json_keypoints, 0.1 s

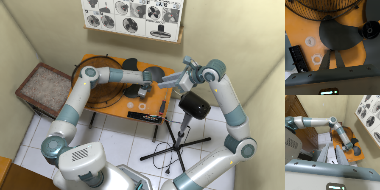R 536 -48 1259, -13 69 -71, 98 -1 -19, 31. L 676 153 668, -2 12 -99, 98 17 0, 20. Base. Camera 29 -257 2259, 37 23 -90, 48 -88 -3
{"right": {"points": [551.3, -131.2, 1344.4, 510.7, -47.7, 1264.2, 561.1, -48.2, 1254.6]}, "left": {"points": [678.4, 138.7, 787.5, 695.2, 156.0, 668.3, 656.3, 149.1, 668.4]}, "base": [0.0, 0.0, 0.000]}

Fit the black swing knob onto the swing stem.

{"right": {"points": [551.6, -131.2, 1344.2, 510.9, -47.7, 1264.1, 561.4, -48.2, 1254.4]}, "left": {"points": [678.7, 138.7, 786.5, 692.4, 155.5, 667.3, 659.3, 149.8, 667.4]}, "base": [0.0, -0.1, 0.000]}
